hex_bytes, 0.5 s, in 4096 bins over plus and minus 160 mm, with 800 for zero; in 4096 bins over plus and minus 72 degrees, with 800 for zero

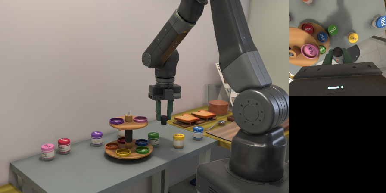R 76 375 1182, 0 100 0, 94 0 33, 32. Camera 1309, 0 24 97, 100 -1 0

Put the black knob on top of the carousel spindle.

8A73BA5428057FA68BCBA
